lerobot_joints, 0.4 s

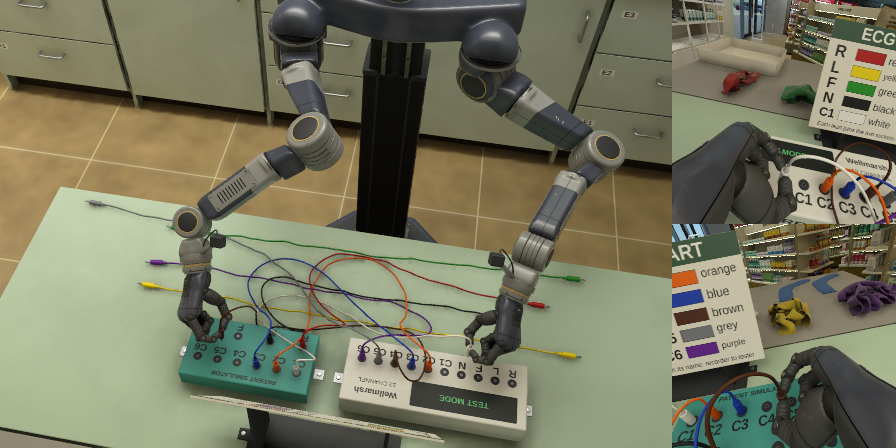R joints -15 91 116 70 -37 -61 -44, 689 -245 102, 30 64 -70, 91 -41 2, 0, tips 17 36 106, 22 57 108, 6 46 63, -10 43 55, -22 42 51. L joints 62 72 -90 83 67 -31 65, 642 247 116, 31 -65 -70, -91 -42 -1, 1, tips 17 -35 107, 18 -57 108, 7 -45 63, -10 -43 56, -22 -42 51. Torso joints 581. Base. Camera 1362 103 1427, -60 -10 -80, -18 98 1
{"right_j1.pos": -15.2, "right_j2.pos": 90.8, "right_j3.pos": 116.5, "right_j4.pos": 70.0, "right_j5.pos": -36.5, "right_j6.pos": -61.3, "right_j7.pos": -43.6, "right_grip.pos": 0, "right_thumb_x.pos": 16.8, "right_thumb_y.pos": 36.0, "right_thumb_z.pos": 106.0, "right_index_x.pos": 22.2, "right_index_y.pos": 57.0, "right_index_z.pos": 108.5, "right_middle_x.pos": 6.5, "right_middle_y.pos": 45.6, "right_middle_z.pos": 62.7, "right_ring_x.pos": -10.1, "right_ring_y.pos": 43.3, "right_ring_z.pos": 55.4, "right_little_x.pos": -21.9, "right_little_y.pos": 41.8, "right_little_z.pos": 50.7, "left_j1.pos": 61.9, "left_j2.pos": 71.6, "left_j3.pos": -90.4, "left_j4.pos": 83.1, "left_j5.pos": 66.6, "left_j6.pos": -30.9, "left_j7.pos": 65.4, "left_grip.pos": 1, "left_thumb_x.pos": 17.1, "left_thumb_y.pos": -34.9, "left_thumb_z.pos": 106.6, "left_index_x.pos": 18.3, "left_index_y.pos": -57.3, "left_index_z.pos": 108.5, "left_middle_x.pos": 6.6, "left_middle_y.pos": -44.6, "left_middle_z.pos": 62.7, "left_ring_x.pos": -9.9, "left_ring_y.pos": -43.3, "left_ring_z.pos": 55.7, "left_little_x.pos": -21.9, "left_little_y.pos": -41.9, "left_little_z.pos": 50.5, "t1.pos": 581.0, "forward.pos": 0.0, "left.pos": 0.0, "turn_left.pos": 0.0}

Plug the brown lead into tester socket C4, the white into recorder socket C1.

{"right_j1.pos": -13.9, "right_j2.pos": 88.4, "right_j3.pos": 116.9, "right_j4.pos": 65.2, "right_j5.pos": -35.4, "right_j6.pos": -58.7, "right_j7.pos": -42.5, "right_grip.pos": 0, "right_thumb_x.pos": 18.7, "right_thumb_y.pos": 47.2, "right_thumb_z.pos": 99.5, "right_index_x.pos": 20.3, "right_index_y.pos": 45.4, "right_index_z.pos": 101.4, "right_middle_x.pos": 6.5, "right_middle_y.pos": 45.6, "right_middle_z.pos": 61.8, "right_ring_x.pos": -10.3, "right_ring_y.pos": 43.6, "right_ring_z.pos": 55.0, "right_little_x.pos": -21.4, "right_little_y.pos": 41.3, "right_little_z.pos": 51.4, "left_j1.pos": 59.7, "left_j2.pos": 69.7, "left_j3.pos": -90.4, "left_j4.pos": 80.0, "left_j5.pos": 65.3, "left_j6.pos": -29.2, "left_j7.pos": 65.0, "left_grip.pos": 0, "left_thumb_x.pos": 18.3, "left_thumb_y.pos": -44.1, "left_thumb_z.pos": 102.1, "left_index_x.pos": 19.9, "left_index_y.pos": -48.2, "left_index_z.pos": 103.3, "left_middle_x.pos": 6.6, "left_middle_y.pos": -44.6, "left_middle_z.pos": 62.7, "left_ring_x.pos": -10.1, "left_ring_y.pos": -43.5, "left_ring_z.pos": 55.6, "left_little_x.pos": -21.5, "left_little_y.pos": -41.9, "left_little_z.pos": 50.5, "t1.pos": 581.0, "forward.pos": -0.2, "left.pos": -0.1, "turn_left.pos": 0.0}
